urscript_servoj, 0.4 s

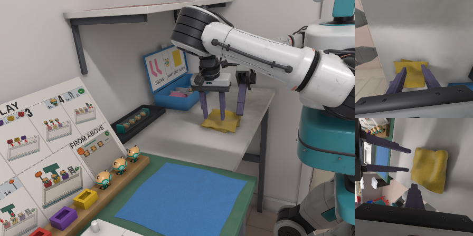R joints 74 72 -80 122 -63 61 -146, 351 -143 56, -7 67 -74, 8 -74 -67, 0. L joints 111 6 -112 91 -66 58 -8, 430 -80 59, 2 -24 -97, 99 11 0, 52. Torso joints 267. Base. Camera 110 786 459, 44 -80 -40, -89 -45 -8
servoj([1.2930, 1.2594, -1.4042, 2.1326, -1.1076, 1.0579, -2.5481]) # right
rq_move(255) # right
servoj([1.9450, 0.1092, -1.9491, 1.5908, -1.1516, 1.0137, -0.1310]) # left
rq_move(152) # left
set_torso([0.267])
set_base([0.000, 0.000, 0.0000])

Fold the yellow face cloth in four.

servoj([1.8967, 0.0968, -1.9575, 1.5759, -1.1768, 0.9934, -0.1971]) # left
set_base([0.000, 0.000, -0.0001])
